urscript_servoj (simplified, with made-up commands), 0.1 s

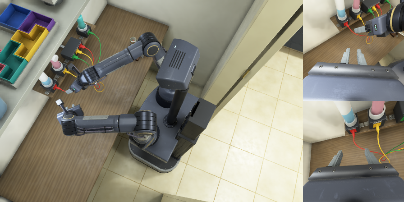R joints -45 40 5 78 136 -47 67, 522 160 330, 59 25 -77, 10 -97 -24, 70. L joints -103 19 -131 100 37 68 106, 427 275 396, 54 -38 -75, -57 -82 0, 22. Torso joints 495. Base. Camera -83 429 1526, 15 -32 -94, -88 -48 3
right: servoj([-0.7837, 0.6909, 0.0888, 1.3578, 2.3770, -0.8160, 1.1685])
right: rq_move(92)
left: servoj([-1.7935, 0.3367, -2.2951, 1.7483, 0.6385, 1.1847, 1.8414])
left: rq_move(204)
set_torso([0.495])
set_base([0.000, 0.000, 0.0000])

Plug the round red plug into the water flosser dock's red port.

right: servoj([-0.8235, 0.6370, 0.0947, 1.4152, 2.3719, -0.8447, 1.2119])
left: servoj([-1.7928, 0.3360, -2.2935, 1.7483, 0.6382, 1.1829, 1.8420])
set_base([0.000, 0.000, 0.0001])
